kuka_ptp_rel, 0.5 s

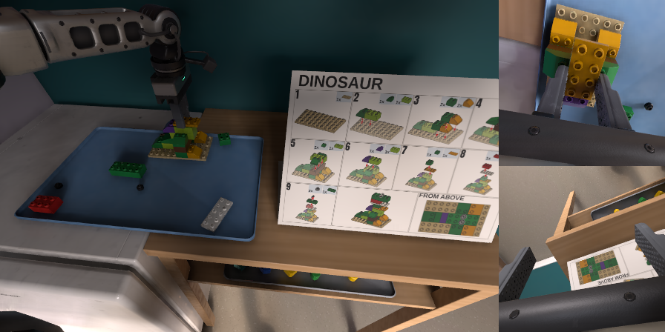R joints 12 125 5 134 -53 79 -142, 267 -303 233, 0 0 -100, 0 100 0, 110. L joints 98 43 -105 70 -81 84 -55, 545 309 103, 0 0 -100, -99 -17 0, 31. Torso joints 408. Base. Head 15 46. Camera 117 20 433, 67 18 -72, 26 -97 0

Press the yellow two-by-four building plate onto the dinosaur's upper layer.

R: PTP_REL {A1 -0.94, A2 0.24, A3 0.53, A4 -0.27, A5 0.00, A6 -0.30, A7 0.04}
L: PTP_REL {A1 -0.79, A2 -0.66, A3 -2.01, A4 -0.93, A5 0.72, A6 -2.37, A7 -0.55}
L: GRIP(0.1)
